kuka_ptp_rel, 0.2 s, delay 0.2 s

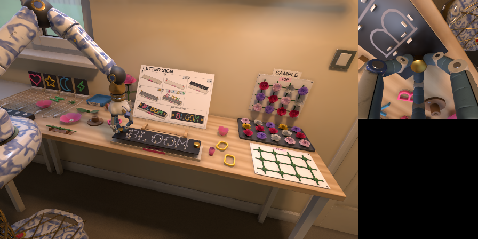R joints 8 48 -52 110 52 48 163, 356 -321 55, 0 0 -100, -33 95 0, 19, tips 0 -17 146, 16 9 147, -15 10 147. Torso joints 516. Base. Camera -346 -711 550, 86 15 -48, 21 -97 8

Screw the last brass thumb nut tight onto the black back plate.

PTP_REL {A1 0.47, A2 -0.77, A3 0.97, A4 0.04, A5 -1.11, A6 -0.67, A7 -4.68}
GRIP(4.6)
SET_thumb({thumb_x 0.0, thumb_y -5.9, thumb_z 2.8})
SET_index({index_x 7.3, index_y 4.3, index_z 5.4})
SET_middle({middle_x -8.1, middle_y 5.0, middle_z 5.9})
